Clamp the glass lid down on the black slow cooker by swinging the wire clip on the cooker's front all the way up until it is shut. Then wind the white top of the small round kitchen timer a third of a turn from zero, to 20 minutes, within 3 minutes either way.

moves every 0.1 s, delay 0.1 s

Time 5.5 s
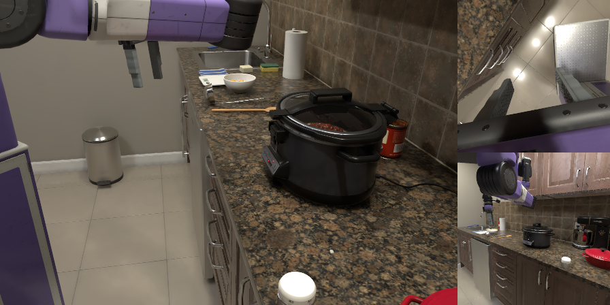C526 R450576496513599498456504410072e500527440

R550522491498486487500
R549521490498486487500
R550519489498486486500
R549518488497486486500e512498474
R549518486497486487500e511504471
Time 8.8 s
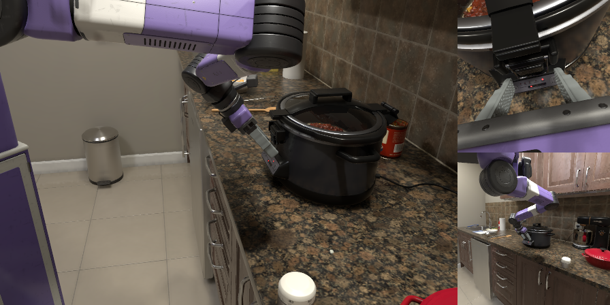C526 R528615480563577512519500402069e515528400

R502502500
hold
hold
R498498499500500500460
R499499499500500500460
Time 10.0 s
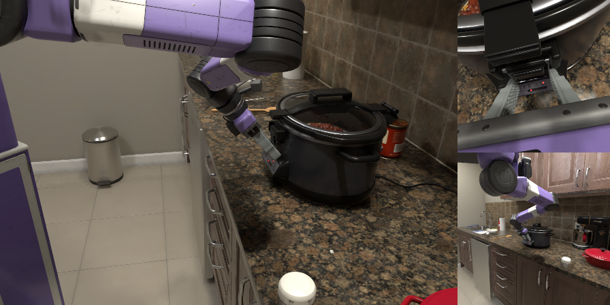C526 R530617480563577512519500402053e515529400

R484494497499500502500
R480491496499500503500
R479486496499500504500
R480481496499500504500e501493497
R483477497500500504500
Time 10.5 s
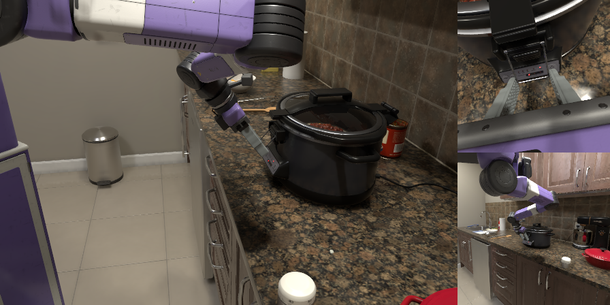C526 R521613479558581511519500402053e515527400

R487474497500500504500
R493473498499500504500
R498473499499500504500
R504473501499500504500
R509474501499500504500
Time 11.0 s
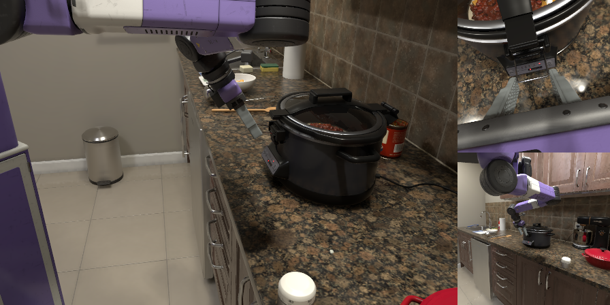C526 R517600478551586510519500402053e516519397

R513477502500500504500
R516481503500500503500
R518484503500500503500
R518488503500500503500
R515492503500500502500
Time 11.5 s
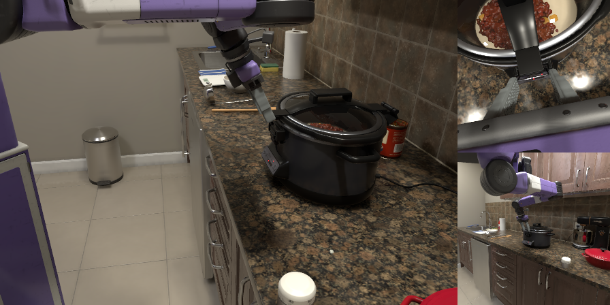C526 R525591480543590509519500402053e516512393

R511494502500500501500
R508495501
R506496501
hold
hold
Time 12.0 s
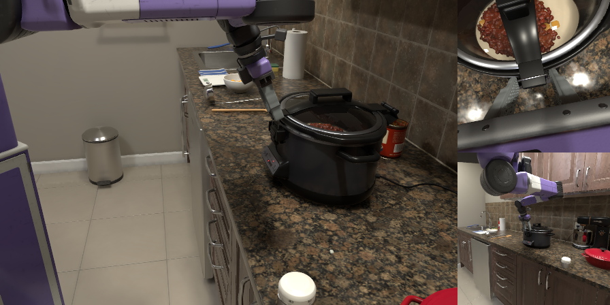C526 R529590480540591508519500402053e516512392

R504497500500500498519
hold
hold
hold
R495492499
R492479498
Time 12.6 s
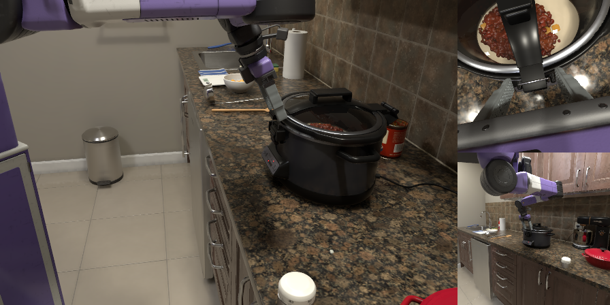C526 R531590481541591508519500402072e516511393

R491473490500500501504
R494476477500500503500e499489476
R497483464499500505504e498493464
R498491452498500506500e496496452
R498499446498500507504
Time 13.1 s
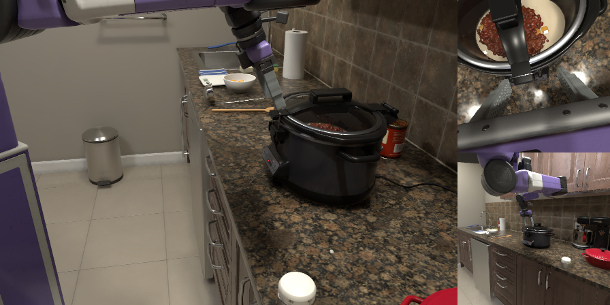C526 R528580472538592508519500402080e515506383

R498507444499500507500
R499512445499500507504
R499515447498501507500
R498518448498501507500
R498520448499500507500
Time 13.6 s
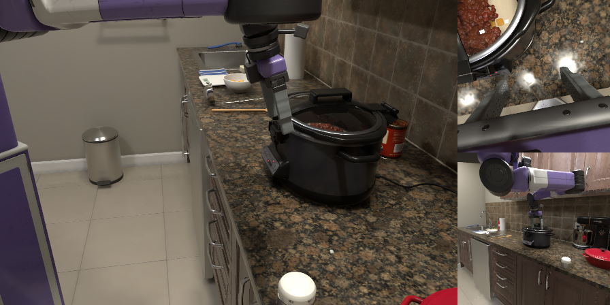C526 R528584442526596505519500402088e509507354

R499520448499500507500
R498520449498500507500
R498520449498500507500
R499520449498500506500
R499521449498500506500e474512468
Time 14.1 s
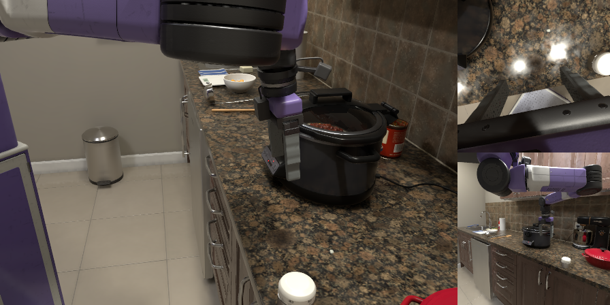C526 R528596414513599503519501402088e497512331

R499521449499500507500
R499521449499501507500
R499521449498501505500
R499520453499500503500
R500517458
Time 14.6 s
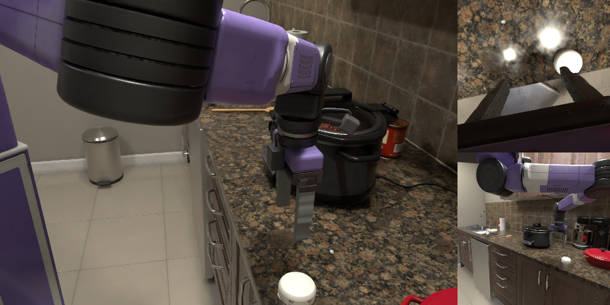C526 R528608386501600501518501402088e483518316

R500514466
R500510475499500500500
R500506485
hold
hold
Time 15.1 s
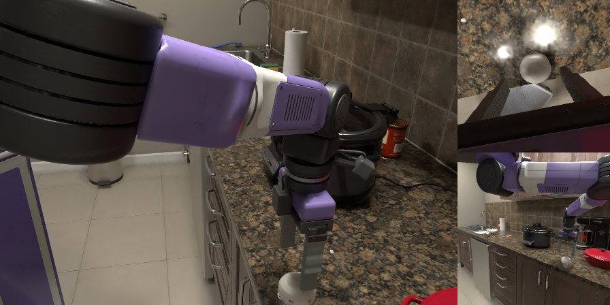C526 R528615370500600501519501402088e474520310

hold
hold
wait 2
R500499501
hold
hold
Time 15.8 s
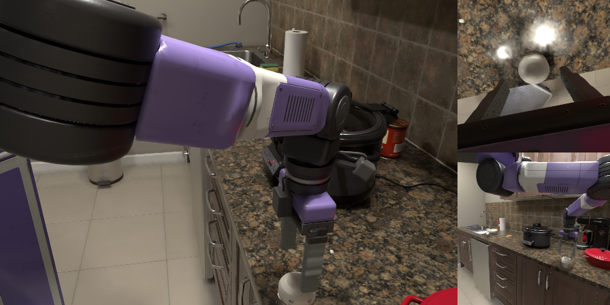C526 R528616370500600500519500402088e474520310

hold
R500505500500500500497
R500512500500500500495
R500517500
R500518499
R500517499
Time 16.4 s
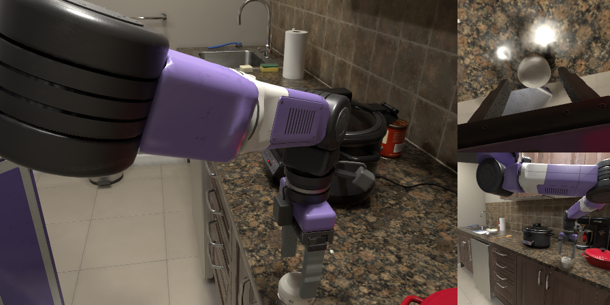C526 R528620370500600500519500402083e475523310

R500514500500500499495
R500510501
R499506500
R499502500
hold
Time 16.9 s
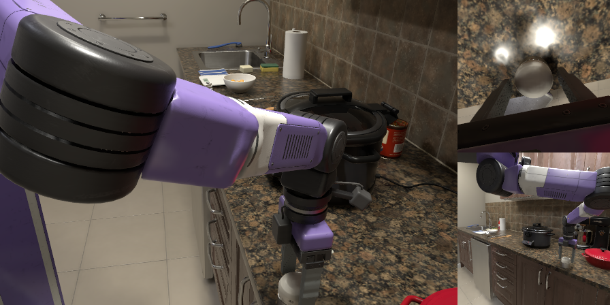C526 R529628370500600500518500402078e475527311

hold
R500499500500500500460
R500499500500500500460
R499499501500500500460
R499498501500500500460
R499498501500500500490
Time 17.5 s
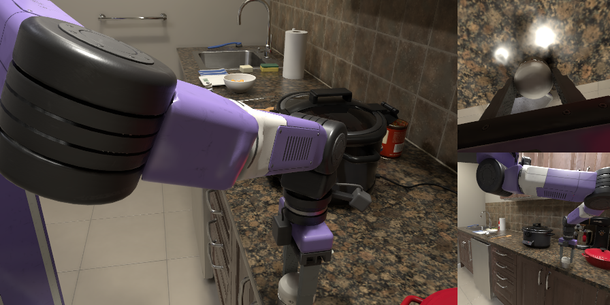C526 R529628370500600500518500402061e475528311

R500498500500500500490
R500501500500500500490
R499507500
R499510500500502500500
R499512500500506500500
R499512500500518500500e497516501
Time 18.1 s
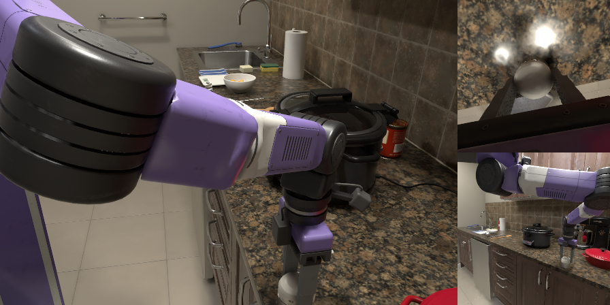C526 R529628370500600500517500402060e475528311

R499512500500535500500e494521500
R499512500500547500500e493523500
R499512500500551500500e493524501
R499512500500551500500
R499512500501551500500
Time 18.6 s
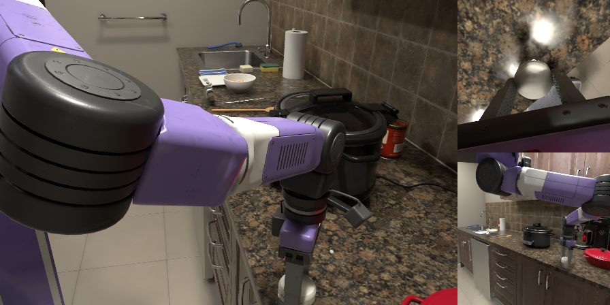C526 R529628370501600500455500411060e473534311

R499512499501552500500
R499512499501552500500
R499512499500552500500e491528504
R499512499500552501500e491529505
R498512499500545500500e491525505
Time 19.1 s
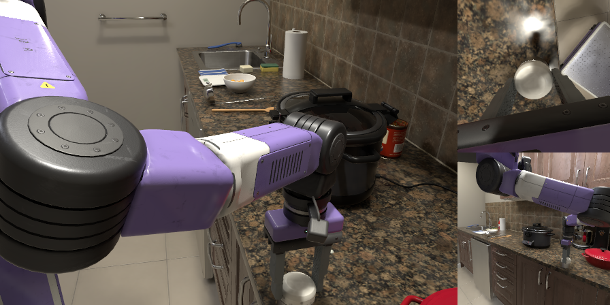C526 R529628370501600500401501485060e469543311

R498512499500534500500
R498512499500521500500
R498512499500510500500
hold
hold
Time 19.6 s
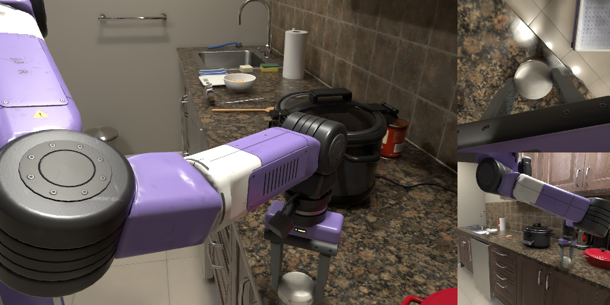C526 R529628370501600500407501537060e466550312

R498506499
R498501499500500501520
R498500499
hold
hold
R499497501
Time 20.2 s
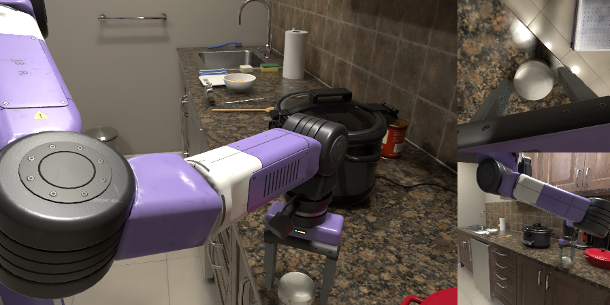C526 R529629369500600500407500538080e466550312

R499489501
R499480500500500500504
R498470499
R495463499
R490462498
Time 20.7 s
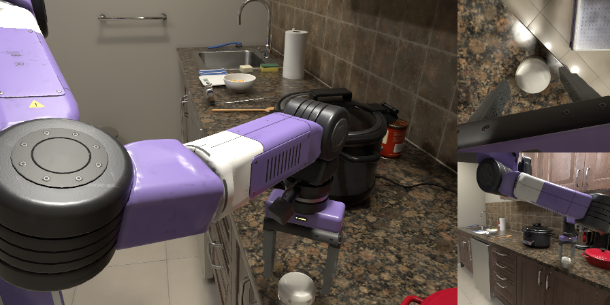C526 R528621370500600500407500538084e467545311

R486464498500500500504e493485491
R485470497e492488492
R486478498e492491493
R491488499
R497496500
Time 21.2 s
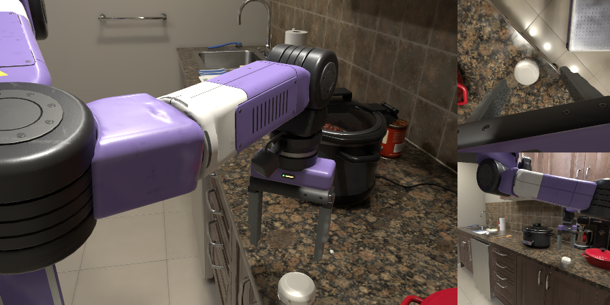C526 R522604368500600500407500538088e463537306

hold
hold
hold
hold
hold
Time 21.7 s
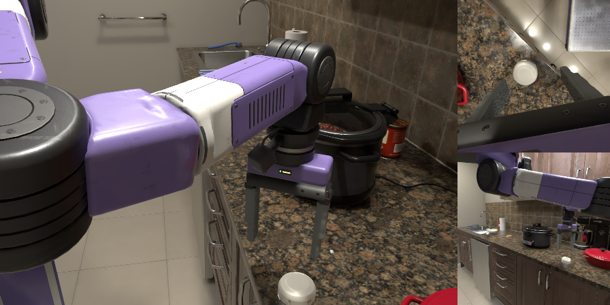C526 R521603368500600500407500538088e463537306

hold
hold
hold
hold
hold
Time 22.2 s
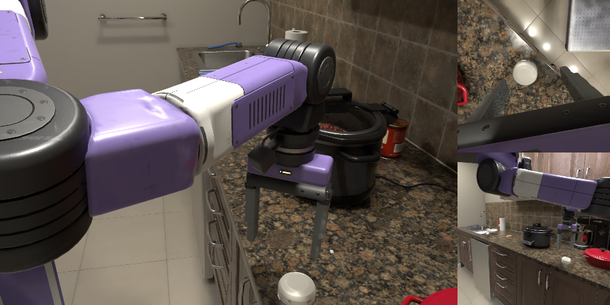C526 R521603368500600500407500538088e463537306

hold
hold
hold
hold
hold
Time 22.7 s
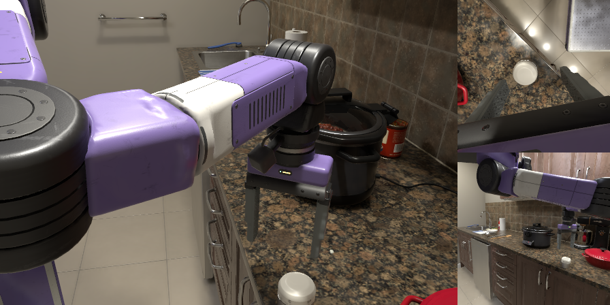C526 R521603368500600500407500538088e463537306

hold
hold
hold
hold
hold
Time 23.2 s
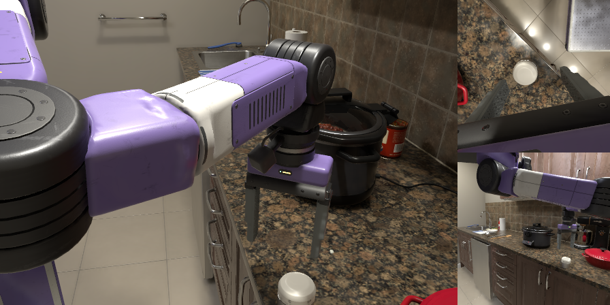C526 R521603368500600500407500538088e463537306

done
